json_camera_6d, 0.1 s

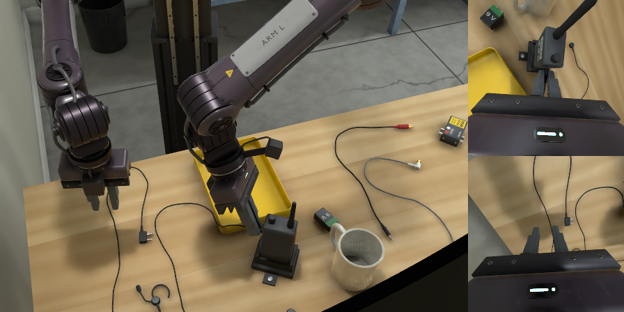R -235 84 951, -2 66 75, 100 -4 6, 24. L 35 125 928, 35 83 44, -27 54 -80, 6. Base. Camera 1668, 2 -66 -75
{"right": {"position": [-0.235, 0.084, 0.951], "rotation": [-0.073, -0.749, 0.658, 0.997, -0.045, 0.059], "gripper": 0.024}, "left": {"position": [0.035, 0.125, 0.928], "rotation": [0.900, -0.161, -0.406, -0.265, 0.536, -0.801], "gripper": 0.006}, "base": [0.000, 0.000, 0.000]}

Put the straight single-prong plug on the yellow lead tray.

{"right": {"position": [-0.235, 0.084, 0.951], "rotation": [-0.073, -0.749, 0.658, 0.997, -0.044, 0.060], "gripper": 0.024}, "left": {"position": [0.030, 0.123, 0.929], "rotation": [0.900, -0.162, -0.405, -0.265, 0.535, -0.802], "gripper": 0.000}, "base": [0.000, 0.000, 0.000]}
